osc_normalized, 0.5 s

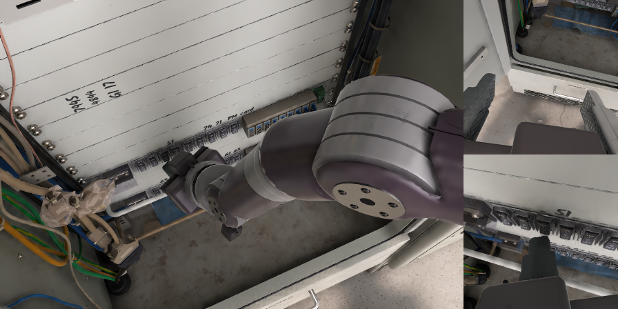R 594 -395 804, 57 -40 -72, -58 -81 -1, 0. L 432 29 934, 45 -61 -66, -82 -57 -4, 94. Camera 426 -113 1522, 9 -41 -91, -99 -12 -5

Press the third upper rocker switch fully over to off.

[0.035, -0.054, 0.000, 0.000, 0.000, 0.000, 1.00, -0.001, 0.003, 0.000, 0.000, 0.000, 0.000, -1.00]
